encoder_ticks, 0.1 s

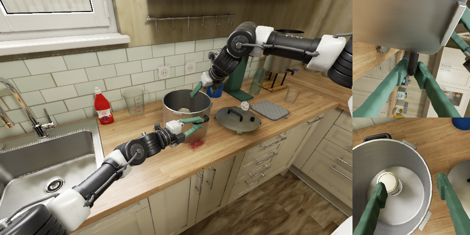R joints 129 54 -101 87 -64 -17 -54, 748 -480 228, 60 -11 -79, -12 -99 5, 92. L joints 84 -18 -73 40 -14 19 -43, 629 -383 160, 18 -98 -7, 1 -7 100, 13. Torso joints 490. Camera 181 -41 592, 72 -37 -59, -46 -89 0
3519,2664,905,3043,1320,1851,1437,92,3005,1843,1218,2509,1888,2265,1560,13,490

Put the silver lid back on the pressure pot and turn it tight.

3513,2763,904,3097,1377,1831,1356,89,3008,1843,1218,2513,1887,2260,1561,0,488
